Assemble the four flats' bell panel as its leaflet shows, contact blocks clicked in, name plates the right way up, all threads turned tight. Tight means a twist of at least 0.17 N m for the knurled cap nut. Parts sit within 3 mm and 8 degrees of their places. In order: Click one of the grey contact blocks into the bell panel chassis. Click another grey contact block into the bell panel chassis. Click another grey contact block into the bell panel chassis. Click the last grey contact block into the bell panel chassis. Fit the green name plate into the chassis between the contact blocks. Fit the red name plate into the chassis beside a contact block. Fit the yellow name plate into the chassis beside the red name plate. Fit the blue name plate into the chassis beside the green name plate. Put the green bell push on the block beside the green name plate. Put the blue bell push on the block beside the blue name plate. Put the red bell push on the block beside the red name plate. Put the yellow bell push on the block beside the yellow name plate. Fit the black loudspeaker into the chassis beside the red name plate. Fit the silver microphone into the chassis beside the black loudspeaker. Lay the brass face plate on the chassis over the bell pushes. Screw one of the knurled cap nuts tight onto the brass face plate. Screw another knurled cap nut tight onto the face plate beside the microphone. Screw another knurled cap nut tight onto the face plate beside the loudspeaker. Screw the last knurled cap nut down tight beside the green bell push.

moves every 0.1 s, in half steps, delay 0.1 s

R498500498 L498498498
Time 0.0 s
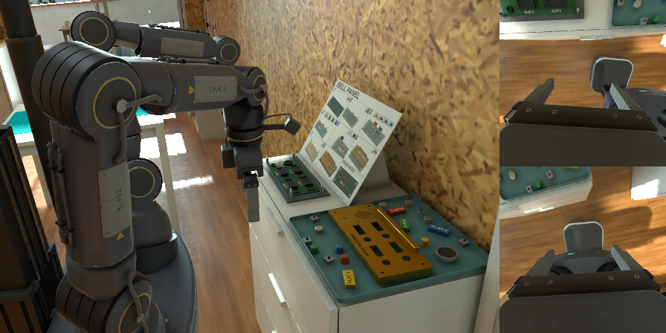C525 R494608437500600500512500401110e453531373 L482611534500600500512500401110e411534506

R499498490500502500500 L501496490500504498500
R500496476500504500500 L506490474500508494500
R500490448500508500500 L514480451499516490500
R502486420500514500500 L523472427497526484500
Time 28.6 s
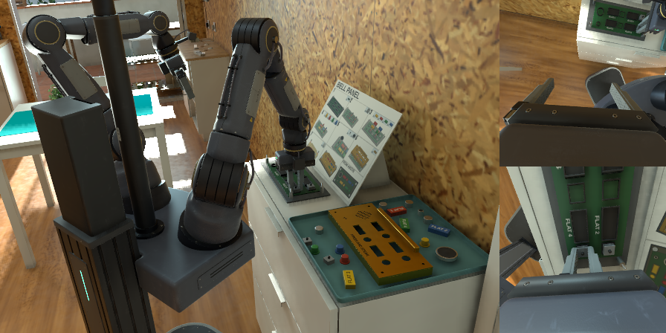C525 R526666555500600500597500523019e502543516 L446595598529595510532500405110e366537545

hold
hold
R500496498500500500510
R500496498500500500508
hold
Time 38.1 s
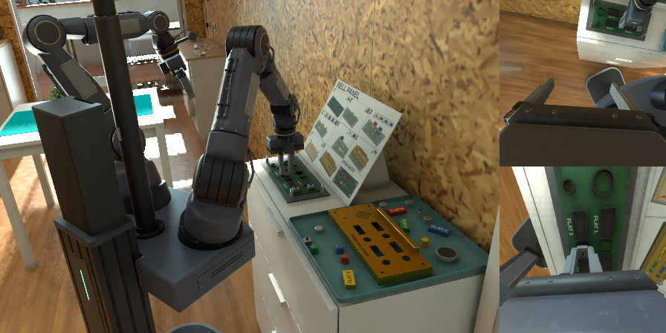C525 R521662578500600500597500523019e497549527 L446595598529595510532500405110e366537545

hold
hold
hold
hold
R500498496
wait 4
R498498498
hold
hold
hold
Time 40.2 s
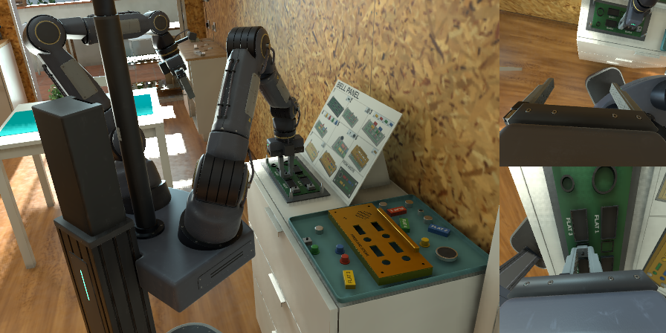C525 R521665577500600500597500523019e497550528 L446595598529595510532500405110e366537545

R500510498
R500512498
R500518498
hold
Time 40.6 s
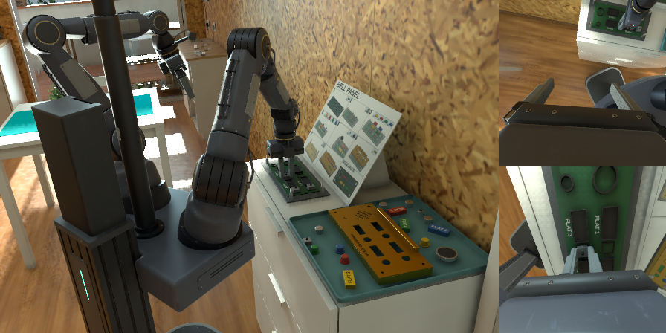C525 R521666578500600500597500523019e498550529 L446595598529595510532500405110e366537545

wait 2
R500510498
R500506498
R500500498
R500496498
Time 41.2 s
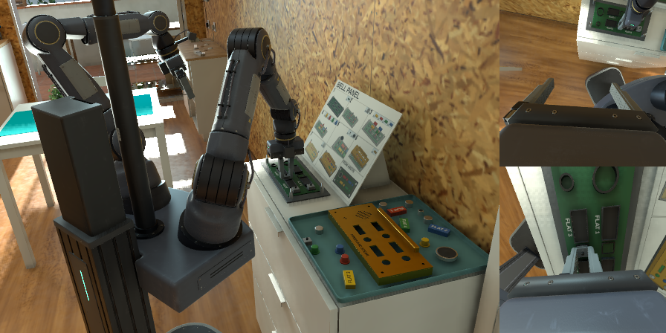C525 R521666577500600500597500523019e498550529 L446595598529595510532500405110e366537545

hold
hold
R500496498500500500510
R500496498500500500508
hold
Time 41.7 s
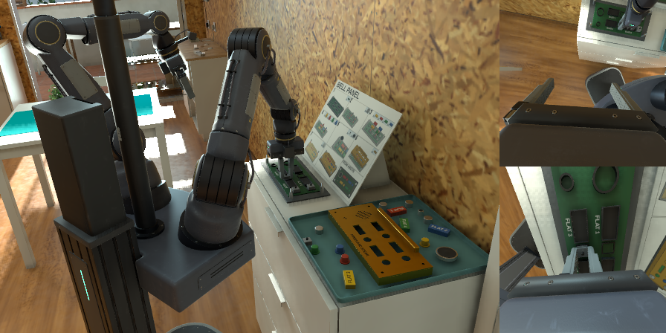C525 R521666577500600500597500523019e498550529 L446595598529595510532500405110e366537545

hold
R500498498
hold
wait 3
R500482498
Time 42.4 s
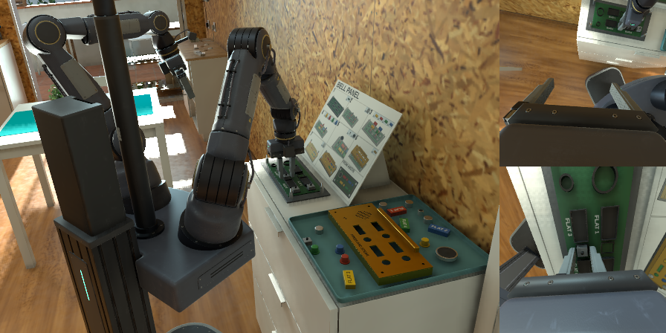C525 R521665577500600500597500523027e498550529 L446595598529595510532500405110e366537545

R501466492
R501452462
R503452426500500500505
R507462398
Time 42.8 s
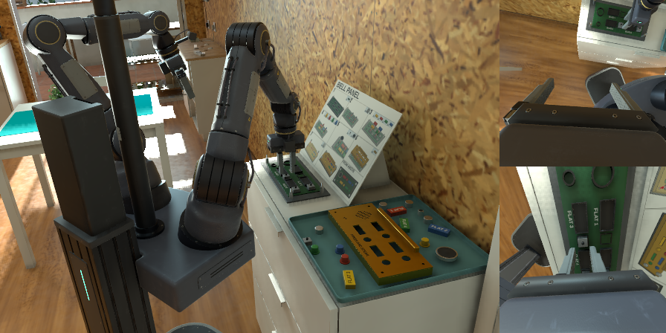C525 R521658573500600500597500523027e497546524 L446595598529595509532500405110e366537545

R508478386e500458420
R506490384
R506492384
R509496380
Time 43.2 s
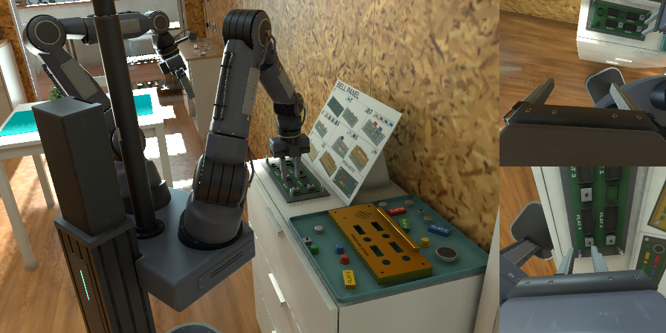C525 R523654550500600500597500523032e497537507 L446595598529595509532500405110e366537545

R507498380
R507500380
R508498384
R508500384
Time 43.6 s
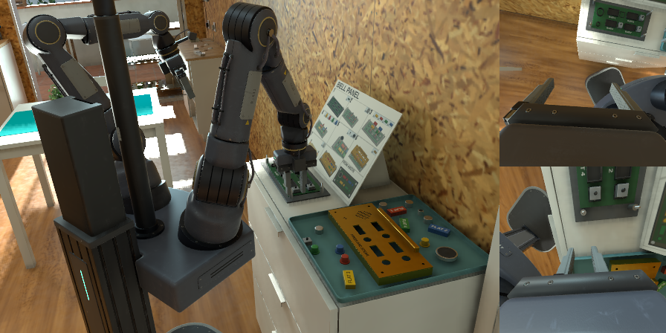C525 R524654526500600500597500523032e499533488 L446595598529595509532500405110e366537545

R506500382
R506502382
R508504386
R507506400498502500500
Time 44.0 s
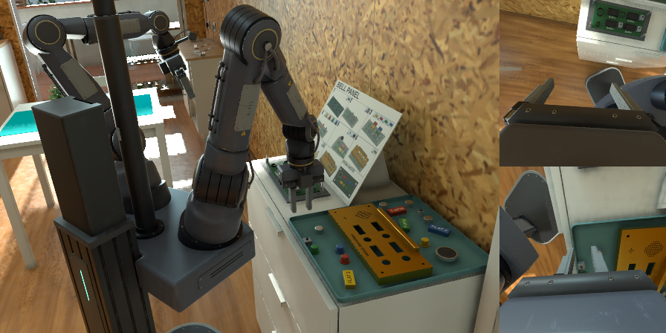C525 R526654503500600501597500523032e500533466 L446595598529595509532500405110e366537545

R506508418
R504510446
R502510468
R503506486
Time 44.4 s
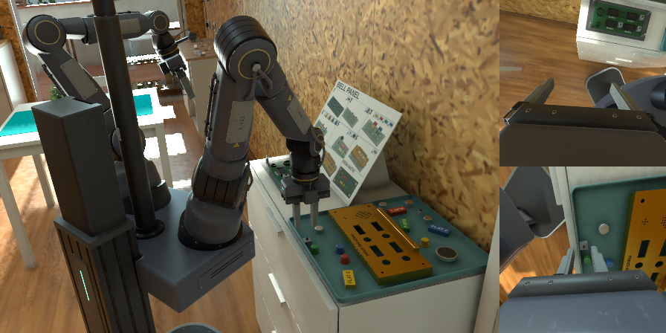C525 R527656488499600501597500523032e497537449 L446595597529595510532500405110e366537545

hold
hold
hold
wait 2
R500500502
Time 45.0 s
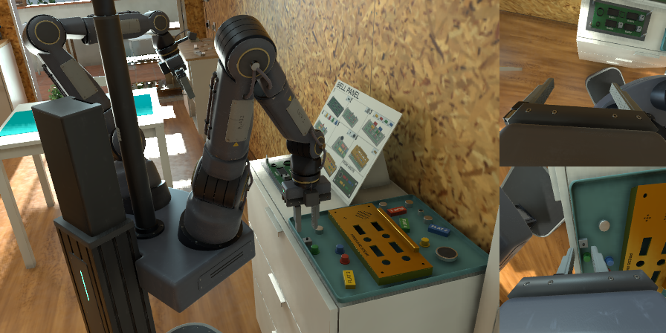C525 R527657487500600500597500522032e497536450 L446595597529595510532500405110e366537545

hold
hold
hold
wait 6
R498512500
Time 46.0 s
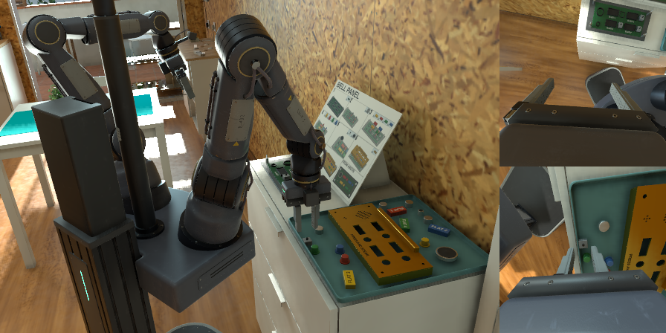C525 R527657487500600500597500522032e497536451 L446595597529595510532500405110e366537545

R498526498
R498538498
R500542498e534490619
R500536498e533500593
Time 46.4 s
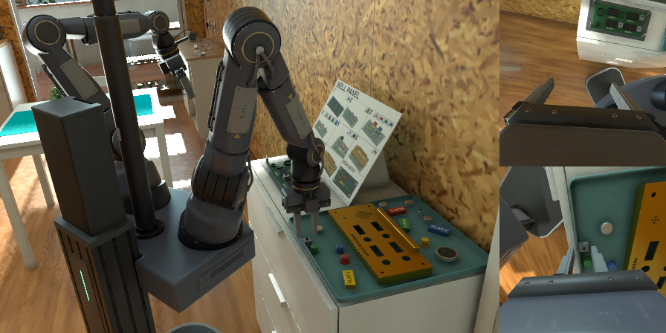C525 R527663487500600500597501522032e500534462 L446595597529595510532500405110e366537545

R502524498e526506550
R500512498
hold
hold
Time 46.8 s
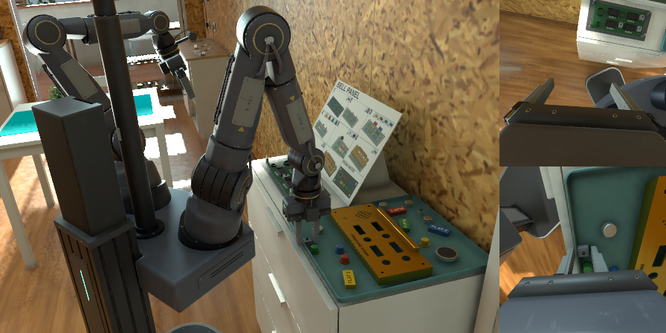C525 R527667487500600500597500522032e506534476 L446595598529595510532500405110e366537545

R498500500500502500468
hold
hold
hold
hold
